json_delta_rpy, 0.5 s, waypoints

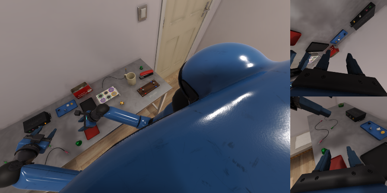R 454 185 897, 31 77 -56, 93 -38 0, 51. L 498 309 982, 77 -23 -60, 61 54 58, 51. Base. Camera 80 -42 1538, 37 -31 -88, -65 -76 0

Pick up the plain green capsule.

{"right": {"position": {"x": -53.1, "y": 69.5, "z": -29.7}, "rotation": {"roll": 0.5, "pitch": 0.0, "yaw": 12.2}}, "left": {"position": {"x": -0.4, "y": 6.4, "z": 0.7}, "rotation": {"roll": 0.0, "pitch": 0.0, "yaw": 1.0}}, "base": {"forward": 0.0, "left": -0.1, "turn_left": 0.0}}
